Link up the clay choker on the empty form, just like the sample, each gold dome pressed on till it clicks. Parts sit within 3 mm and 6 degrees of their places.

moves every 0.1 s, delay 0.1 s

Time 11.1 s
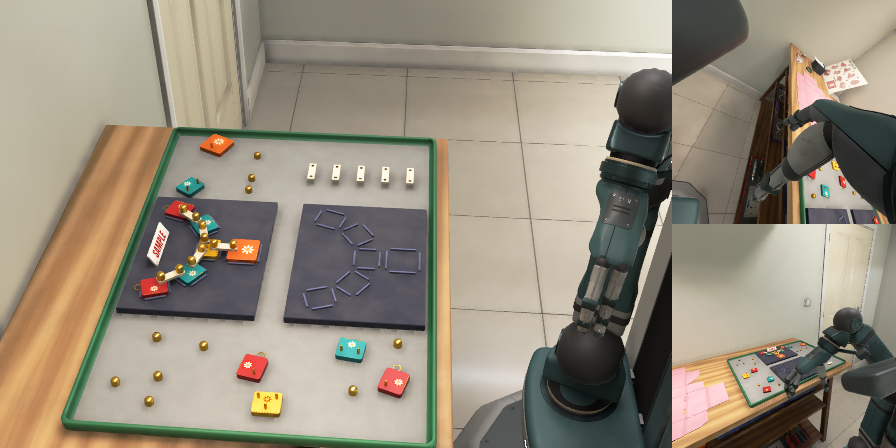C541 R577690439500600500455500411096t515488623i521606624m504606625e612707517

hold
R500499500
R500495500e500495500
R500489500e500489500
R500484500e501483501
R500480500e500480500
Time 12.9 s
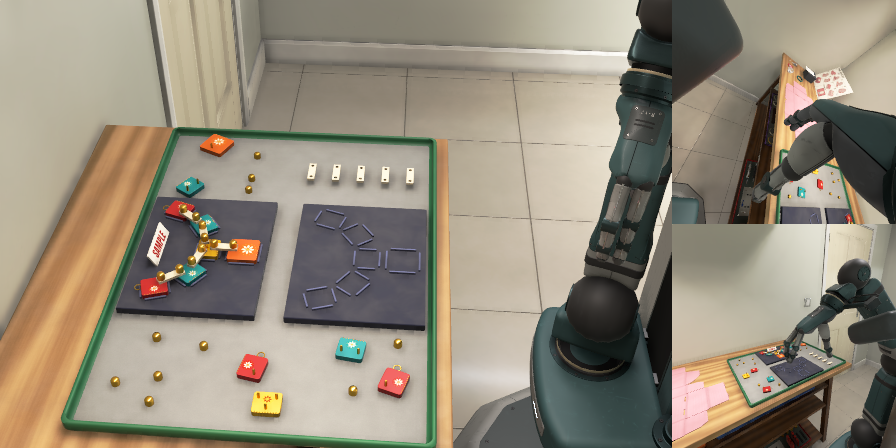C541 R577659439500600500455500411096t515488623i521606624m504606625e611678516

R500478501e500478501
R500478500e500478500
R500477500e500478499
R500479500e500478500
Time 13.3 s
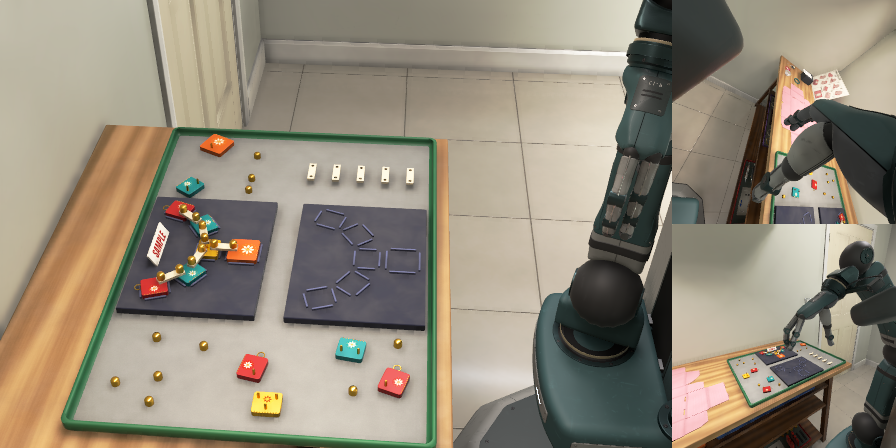C541 R577650439500600500455500411096t515488623i521606624m504606625e611668516

R500479500e500479501
R500479500e500478501
R500478500e500478500
R500479500e501478501
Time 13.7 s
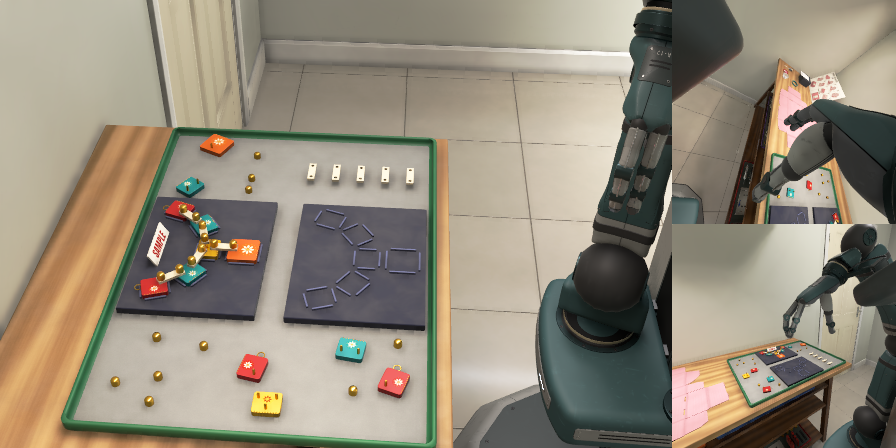C541 R577642439500600500455500411096t515488623i521606624m504606625e611659516

R500483500e502479505
R500489500e503484505
R500494501e501492503
hold
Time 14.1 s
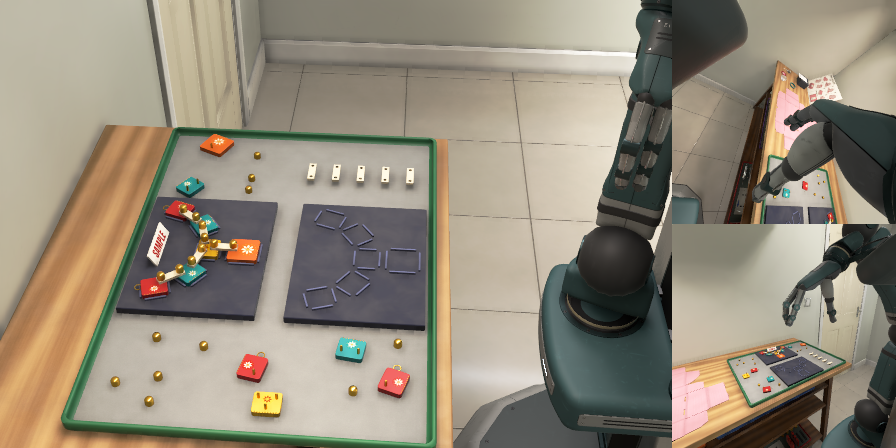C541 R577634439500600500455500411096t515488623i521606624m504606625e612651517

R500499500
hold
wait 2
R500498500
R500494500e500494500
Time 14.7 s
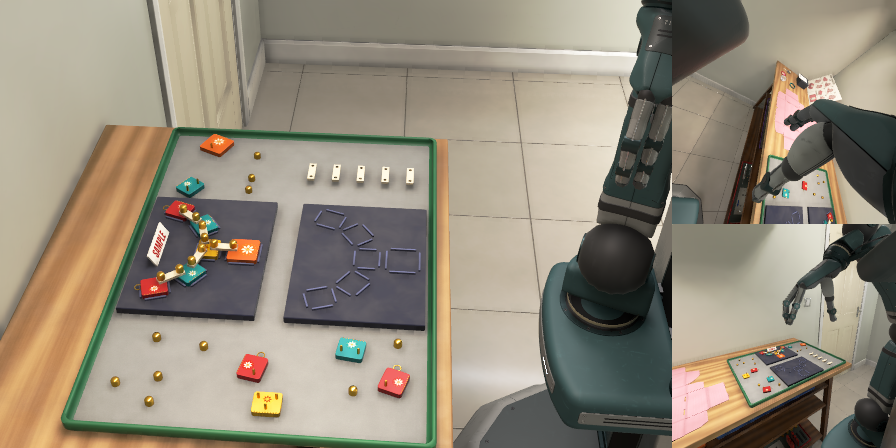C541 R577634439500600500455500411096t515488623i521606624m504606625e612651517

R500488500e500488501
R500483500e501482501
R500479500e500479500
R500475500e499477498
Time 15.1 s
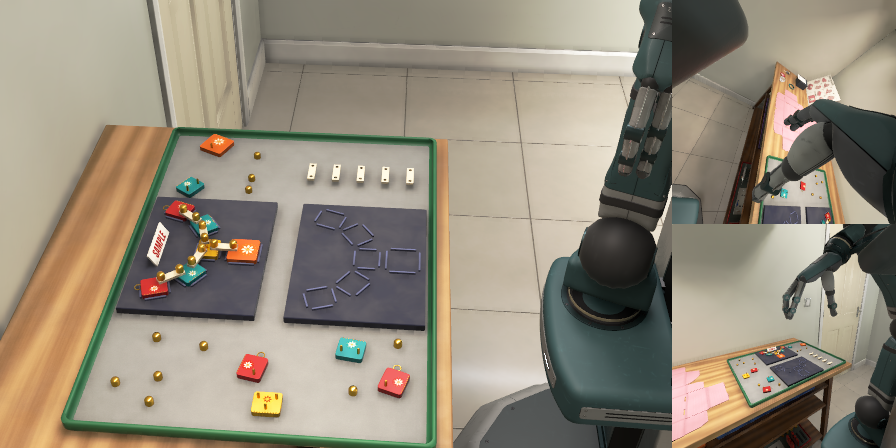C541 R577629439500600500455500411096t515488623i521606624m504606625e612644517

R500472500e498476495
R500473500e498477496
R500476500e499478498
R500479501e500479501
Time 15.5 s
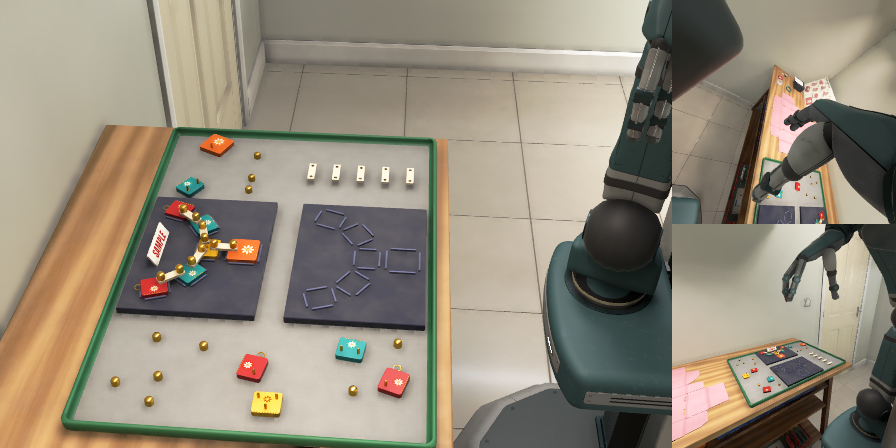C541 R577619439500600500455500411096t515488623i521606624m504606625e611637516

R500479501e500479500
R500479500e500479500
R500478500e500479499
R500479500e500479500
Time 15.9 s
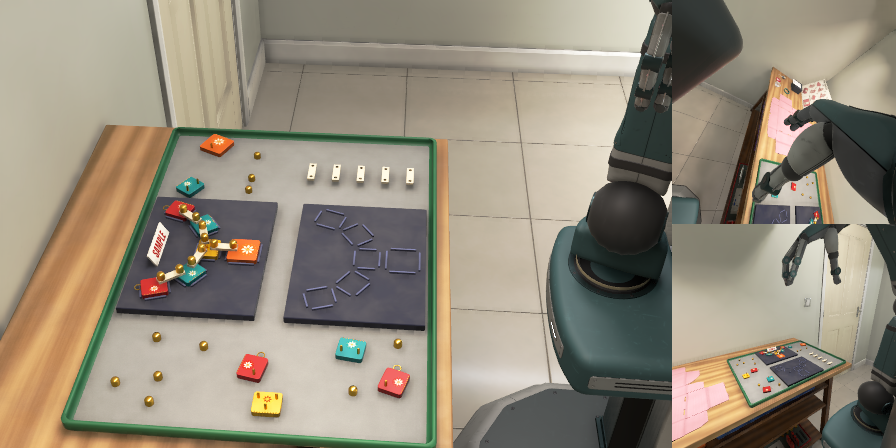C541 R577610439500600500455500411096t515488623i521606624m504606625e611628515

R500480500e500479501
R500479500e500479500
R500479500e500479500
R500480500e501479501
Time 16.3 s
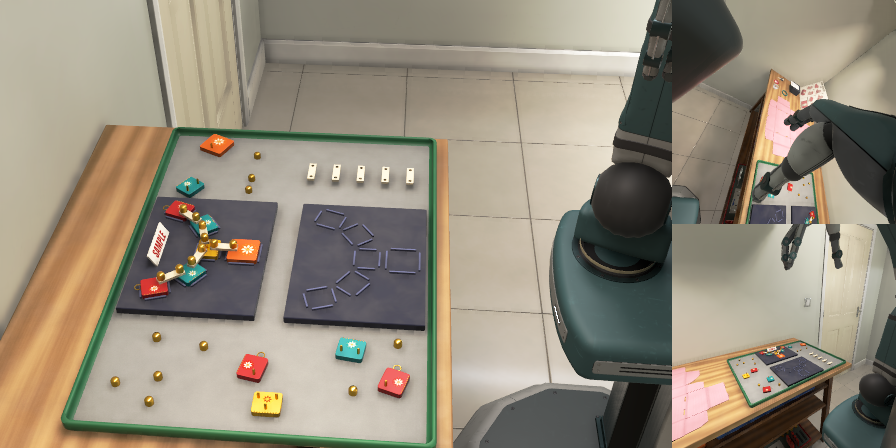C541 R577602439500600500455500411096t515488623i521606624m504606625e611620515

R500478500e500478500
R500477501e500478500
R500479500e500478501
R500479500e500478501
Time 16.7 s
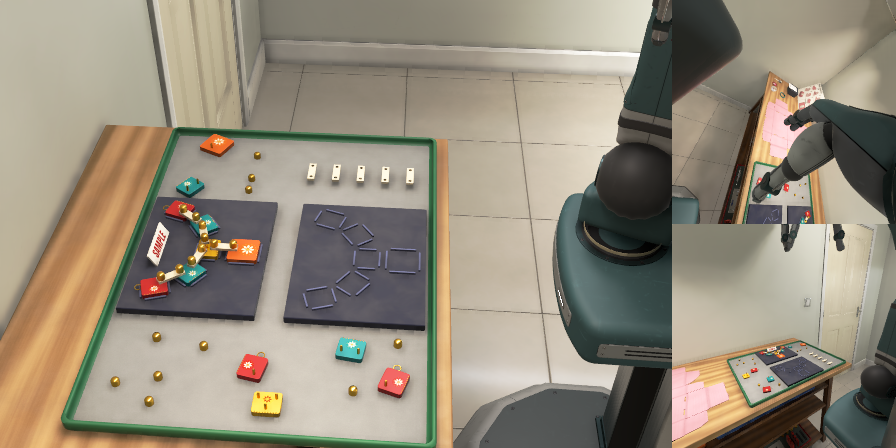C541 R577593439500600500455500411096t515488623i521606624m504606625e611611515

R500478500e500478500
R500478500e500478500
R500480500e501478502
R500482500e502479505
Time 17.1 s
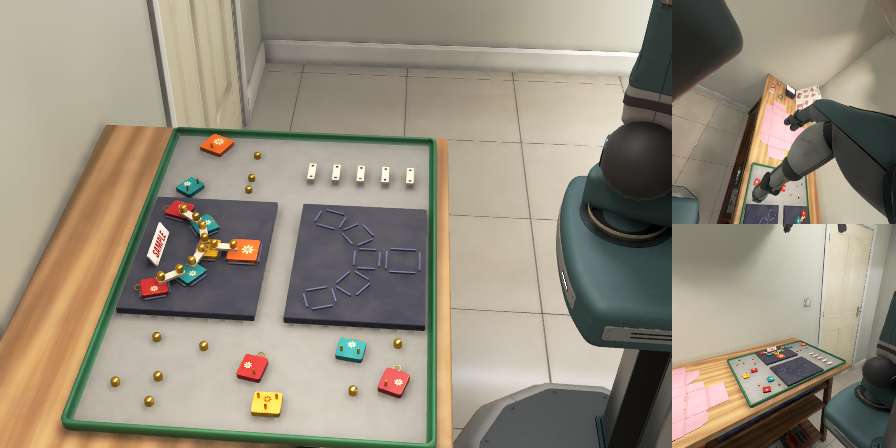C541 R577583439500600500455500411096t515488623i521606624m504606625e611600516

R500487500e503482505
R500492500e501490503
hold
hold
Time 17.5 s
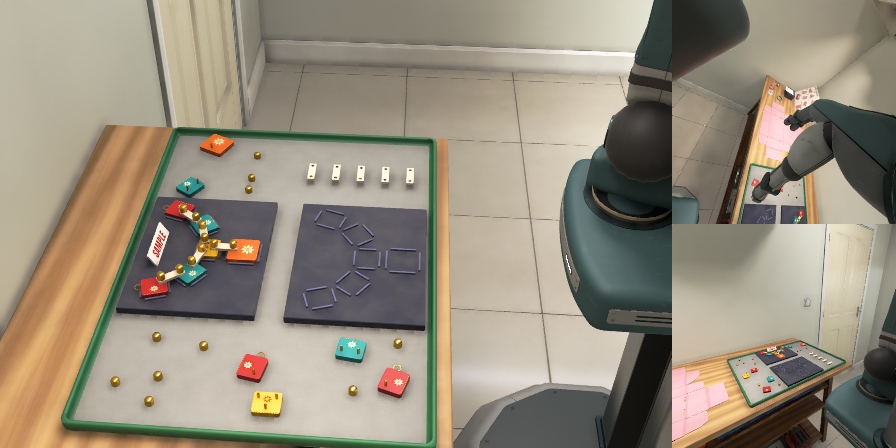C541 R577578439501600500455500411096t515488623i521606624m504606625e612595517

hold
hold
R482512491500505500500
R463525482500509500500
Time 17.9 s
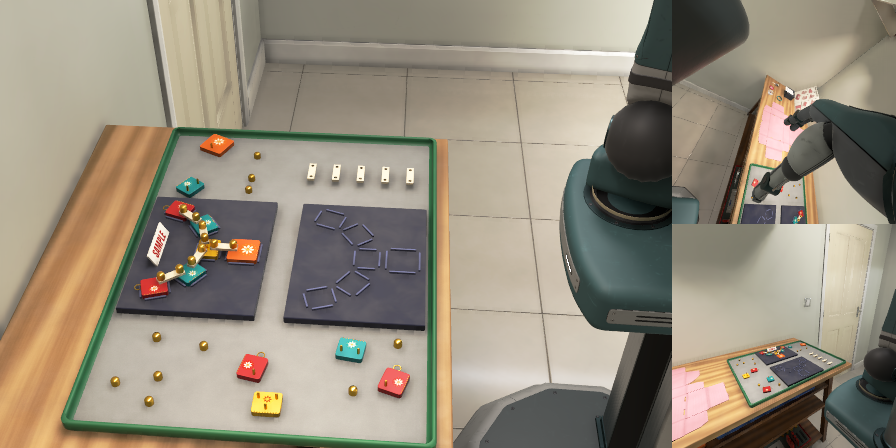C541 R577578438500600500455500411096t515488623i521606624m504606625e612595517

R448535479500512500500
R444539483500513500500
R442541491500513501500
R441543496500513501500
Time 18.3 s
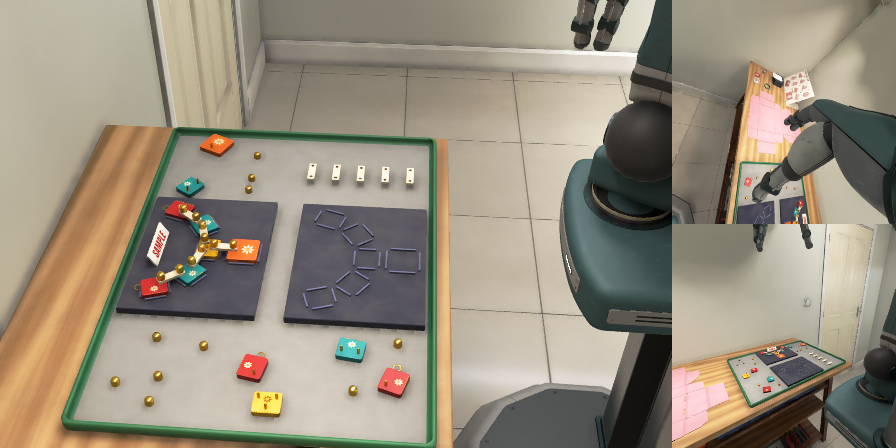C541 R557593431501600500440501420096t515488623i521606624m504606625e613594514

R442545502500513501500
R443547508500514501500
R445547514500513501500
R447548519500513501500
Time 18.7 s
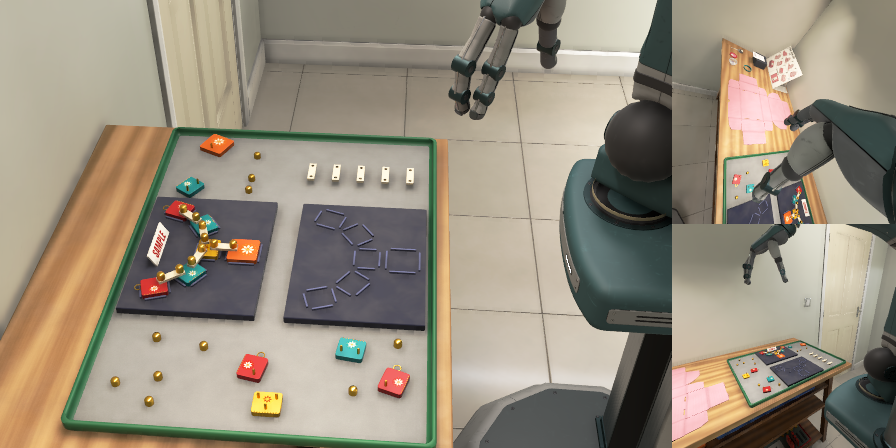C541 R535611431501600500426501432096t515488623i521606624m504606625e613594510

R450550524500513501500
R453550529500513501500
R457550534500513501500
R461551537500513501500
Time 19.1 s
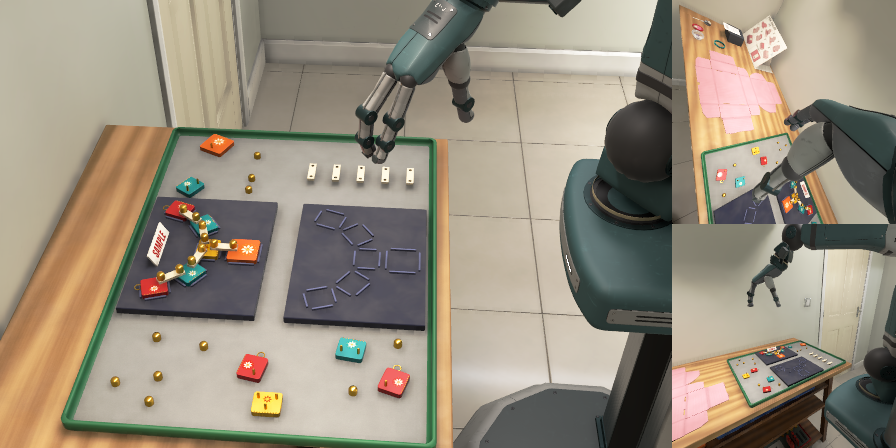C541 R516631440501600500416501447096t515488623i521606624m504606625e611594507

R466552541500513501500
R469551544500513501500
R474551548500513501500
R479552550501513500500
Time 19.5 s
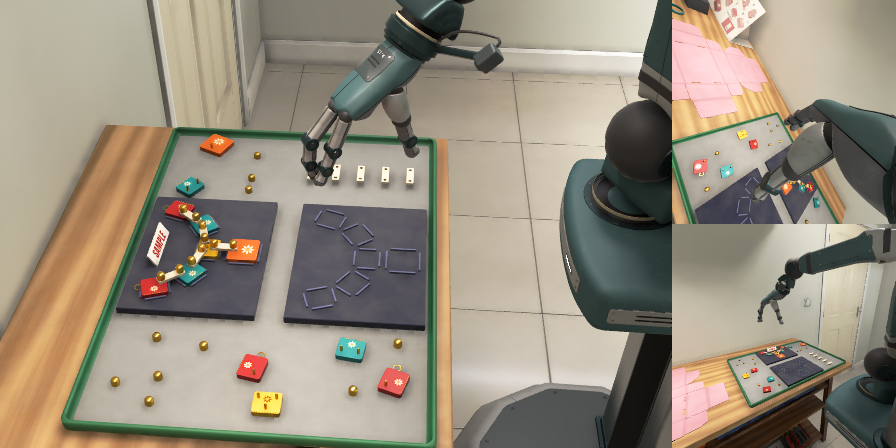C541 R503652455500600499407500463096t515488623i521606624m504606625e610593504

R485551552501513500500
R489551553501513501500
R495551554501513501500
R501550555501513501500
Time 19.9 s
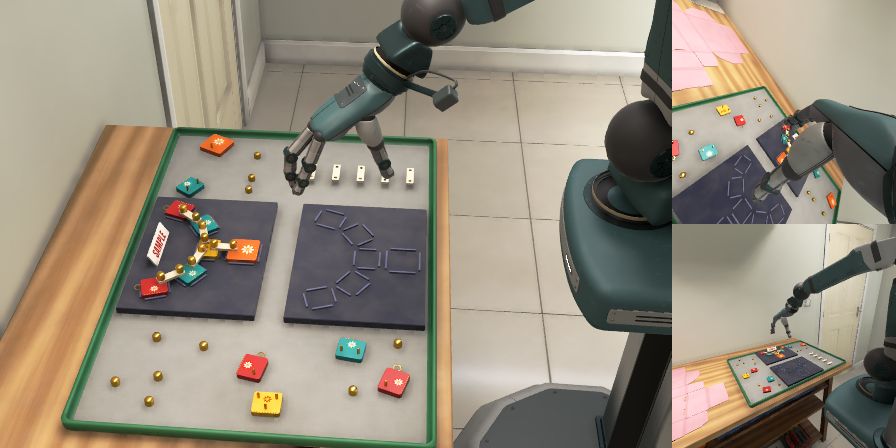C541 R497675477500600499402500482096t515488623i521606624m504606625e606593502

R507549556501514500500
R512548555501514500500
R517546552501513500500
R520542548501512500500
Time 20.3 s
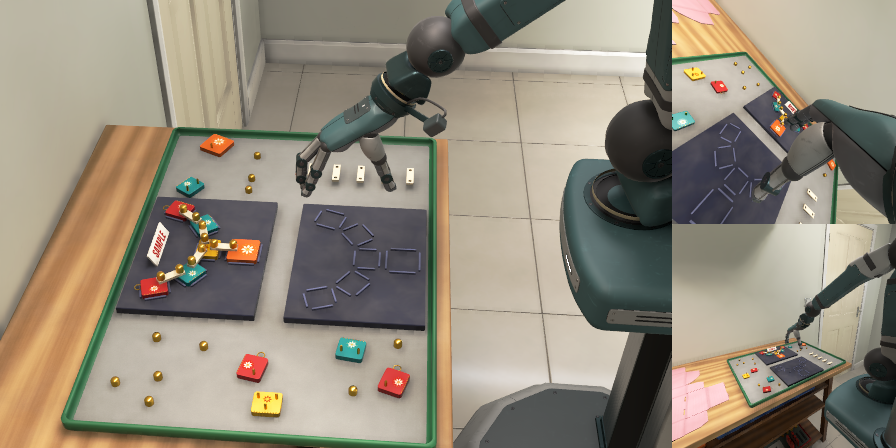C541 R500693496500600499400500498096t515488623i521606624m504606625e604593502

R520534540501511500500
R518525530501508500500
R511514518501505500500
hold
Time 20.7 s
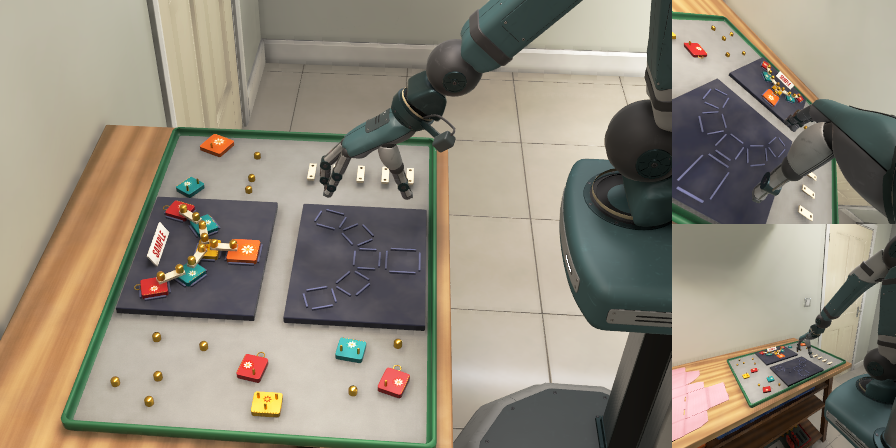C541 R508705509500600500401500512096t515488623i521606624m504606625e602593502

hold
hold
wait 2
Rm500499500
Ri498500500m500485500
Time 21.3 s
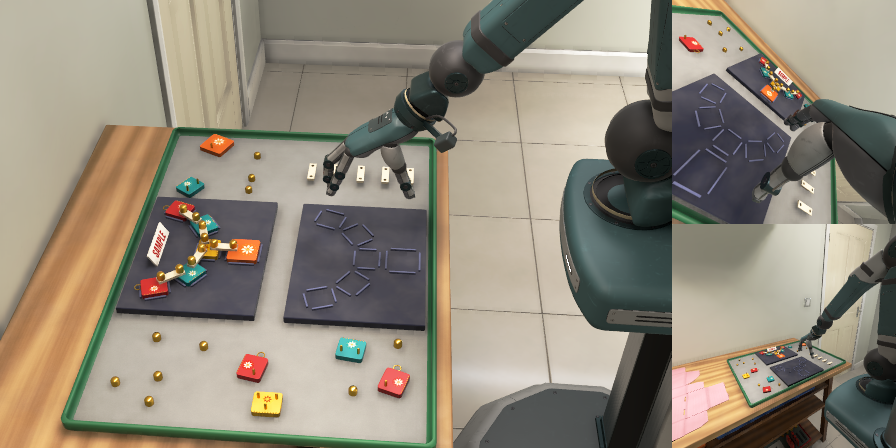C541 R508706510500600500401500513096t515488623i521606624m504606625e601593502

Ri496500500m500453485
Ri495500500m501444465
Rm502457453
Ri498500500m502481463
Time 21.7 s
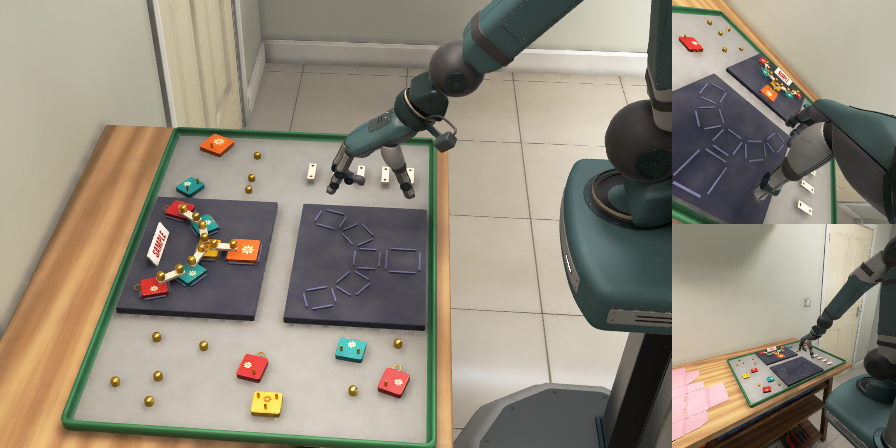C541 R508706510500600500401500513077t515488623i517605624m505554602e601593502

hold
hold
R500500500500500500500
R500499500
R500496500e501496500
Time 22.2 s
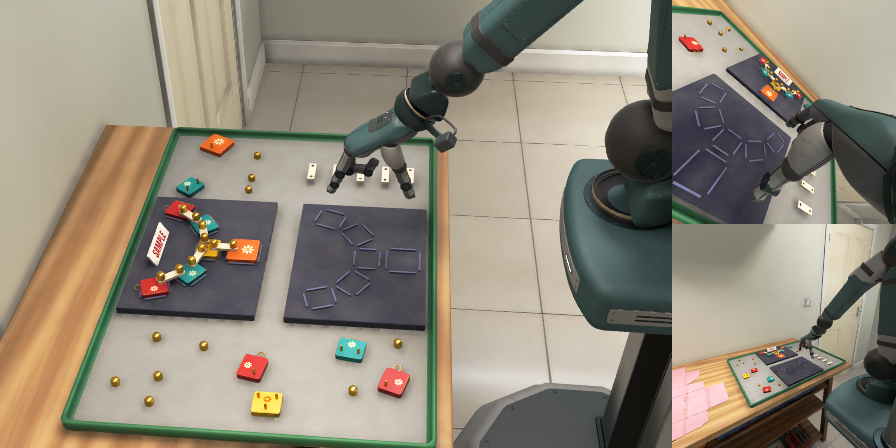C541 R508706510500600500401500513072t515488623i516605624m506544575e601593502

R500491500e500491500
R500487500e500486500
R500483500e499482500
R500480500e500479500
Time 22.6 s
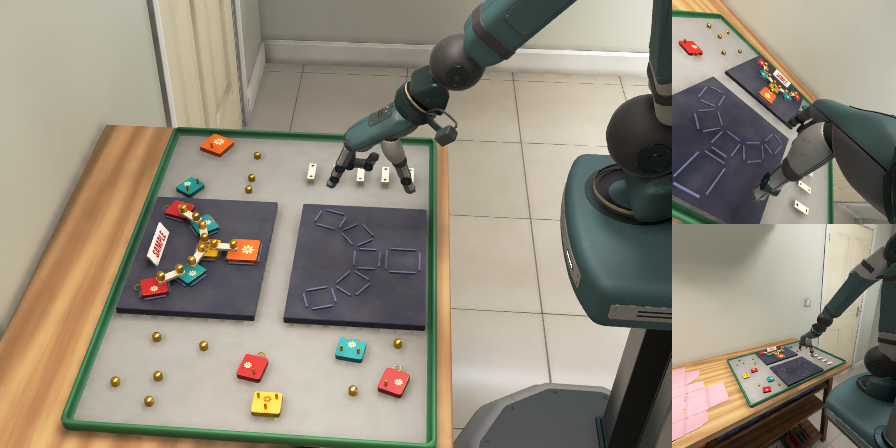C541 R508702510500600500401500512072t515488623i516605624m506543575e602590502

R500475500e502478500
R500472500e506478499
R500474500e504478500
R501478500e501478500
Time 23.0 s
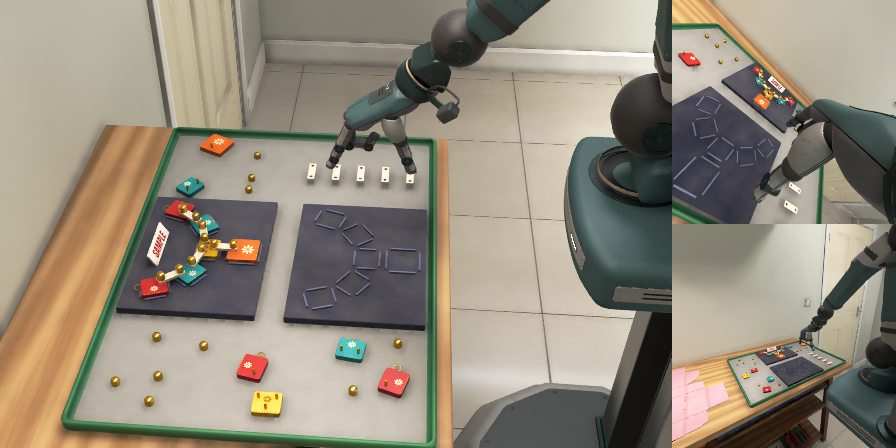C541 R508692510500600500401500512072t515488623i516605624m506543575e603581502

R500480500e499478500
R500479500e500478500
R500478500e501478500
R500478500e500478500
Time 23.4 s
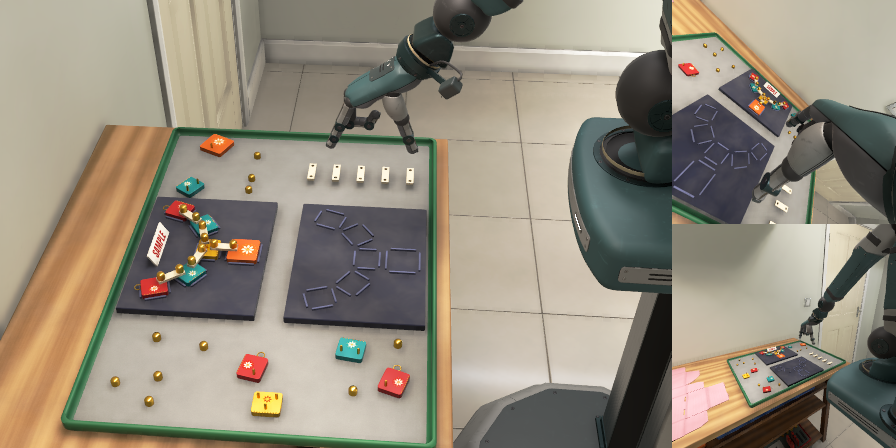C541 R508683510500600500401500512072t515488623i516605624m506543575e603573502

R500478500e500478500
R500479500e499478500
R500478500e501478500
R500478500e500478500
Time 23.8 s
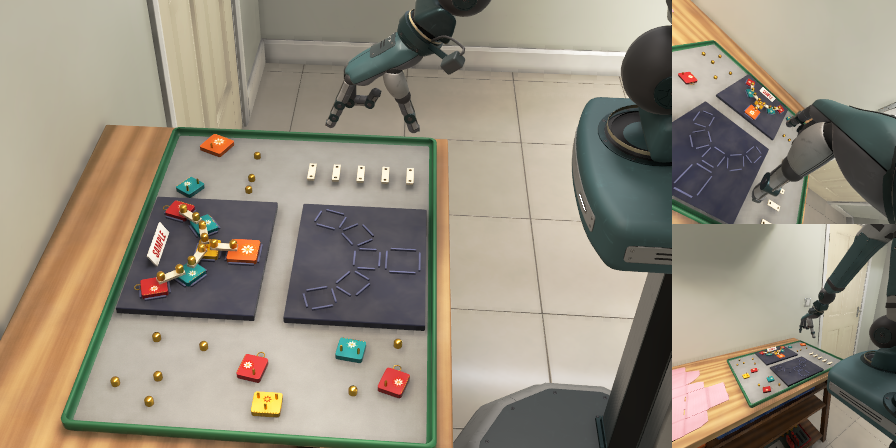C541 R508674510500600500401500512072t515488623i516605624m506543575e603564502

R500479500e499478500
R500478500e500478500
R500478500e500478500
R500477500e500478500
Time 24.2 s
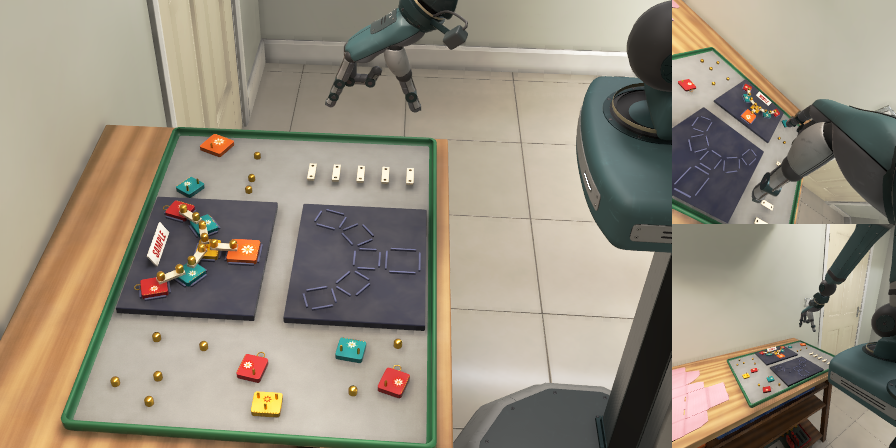C541 R508665510500600500401500512072t515488623i516605624m506543575e603555502

R500479500e499478500
R500479500e500478500
R500479500e500478500
R500478500e500478500
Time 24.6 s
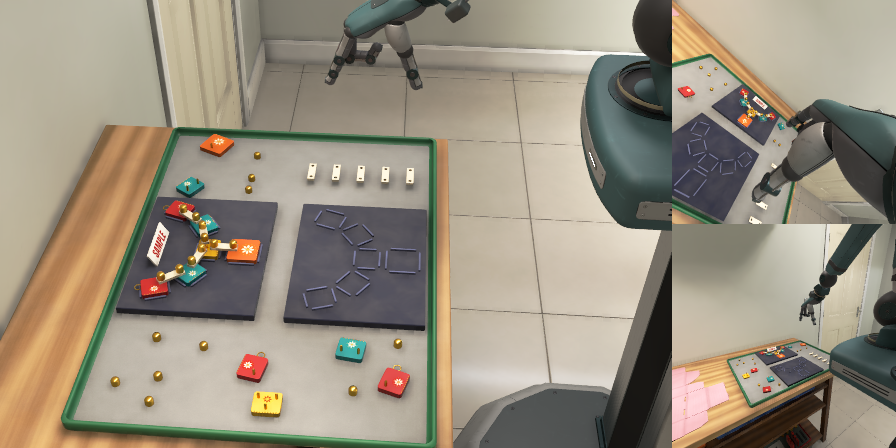C541 R508656510500600500401500512072t515488623i516605624m506543575e603546502

R500479501e500478500
R500478501e500479500
R500478500e500478500
R500478500e500478500
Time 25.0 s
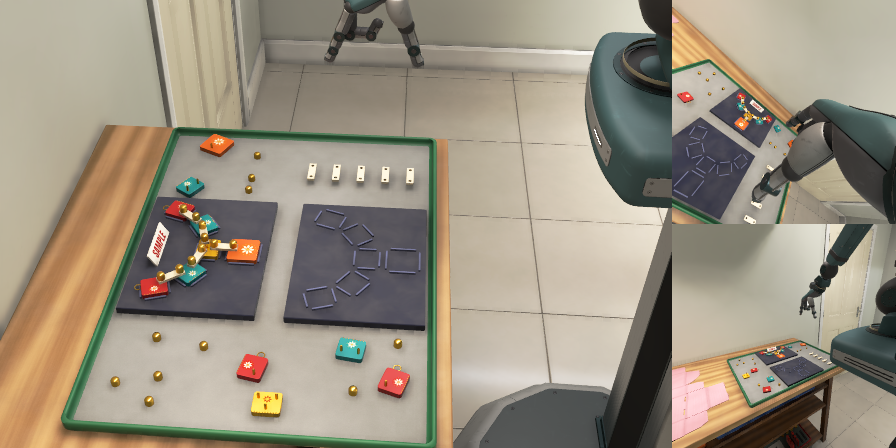C541 R508648510500600500401500513072t515488623i516605624m506543575e603537502

R500479500e499478500
R500479500e499478500
R500480500e498478500
R500484500e495478501
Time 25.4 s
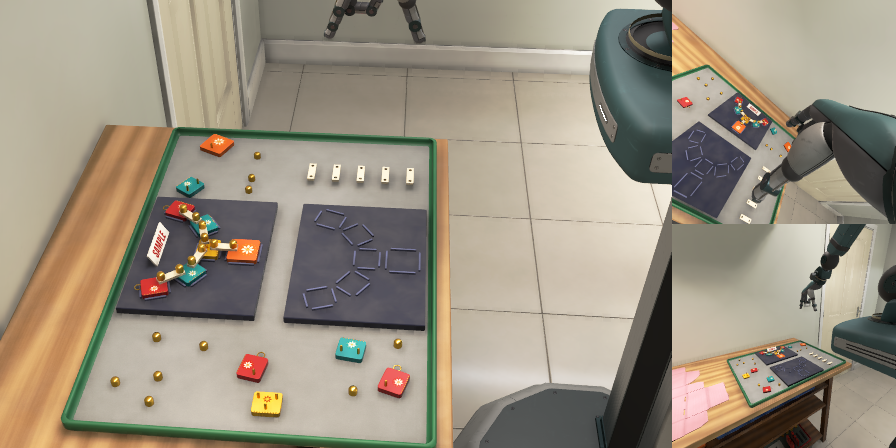C541 R508637510500600500401500513072t515488623i516605624m506543575e603525502

R500489500e495484501
R500493500e498491500
hold
hold
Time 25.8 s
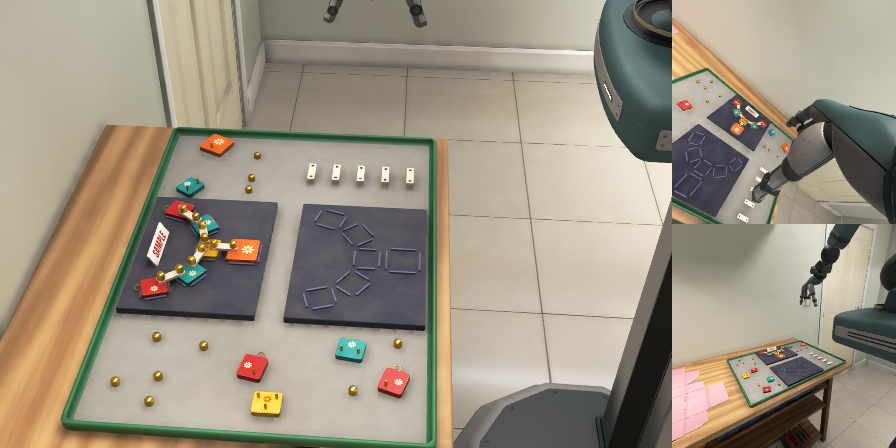C541 R508634510500600500401500512072t515488623i516606624m506543575e601521502

hold
hold
R492500483501493501500t500502501i500498501
R484501465503485501500t500511501i499489501
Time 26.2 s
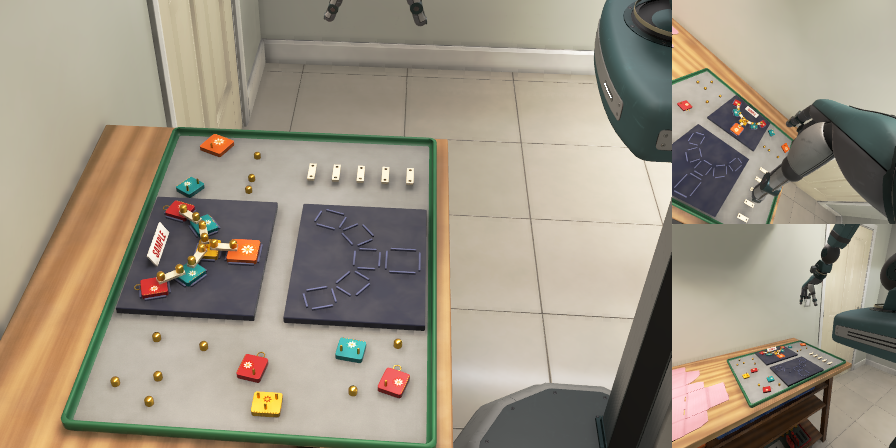C541 R508633510500600500401500512072t515488623i516606624m506543575e602521502

R478504451504480501500t500511501i499489501
R476506444504479501500t500513501i500486501
R476509441504478502500i500488500
R476511440504479502500t500505499i500488500
